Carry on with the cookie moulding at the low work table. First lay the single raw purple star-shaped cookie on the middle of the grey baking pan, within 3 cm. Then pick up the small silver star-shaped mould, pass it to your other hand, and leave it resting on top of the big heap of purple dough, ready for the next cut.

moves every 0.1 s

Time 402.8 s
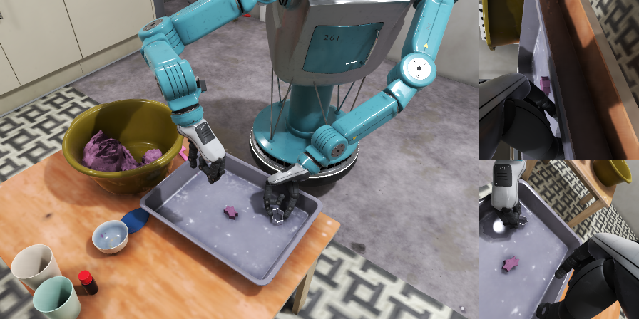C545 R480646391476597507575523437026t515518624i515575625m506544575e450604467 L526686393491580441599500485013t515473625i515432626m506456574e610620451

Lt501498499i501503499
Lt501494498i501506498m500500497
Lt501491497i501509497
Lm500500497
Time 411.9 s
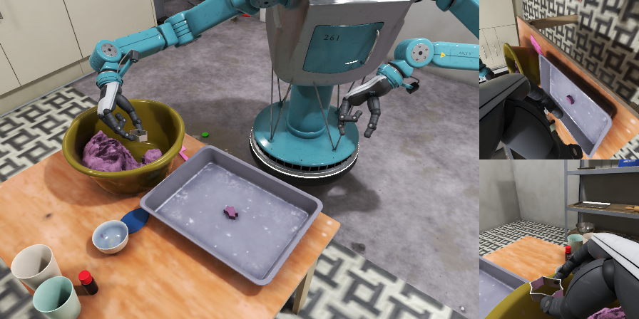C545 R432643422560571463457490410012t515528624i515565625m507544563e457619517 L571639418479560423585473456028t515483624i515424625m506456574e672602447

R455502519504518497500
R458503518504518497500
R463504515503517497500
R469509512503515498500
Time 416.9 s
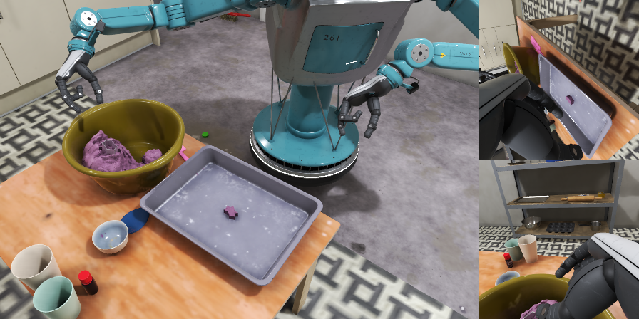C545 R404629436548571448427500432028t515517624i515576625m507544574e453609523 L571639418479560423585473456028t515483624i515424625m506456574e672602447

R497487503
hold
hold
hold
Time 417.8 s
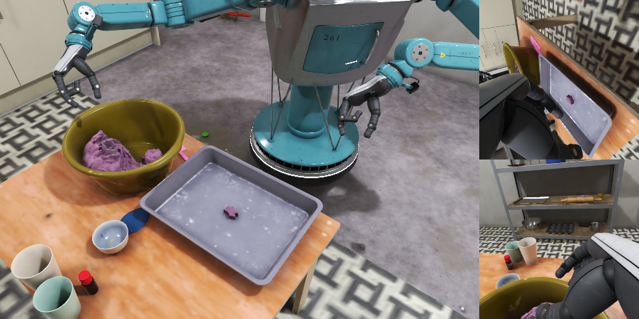C545 R404628436548571448427500432028t515517624i515576625m507544574e453608523 L571639418479560423585473456028t515483624i515424625m506456574e672602447

done
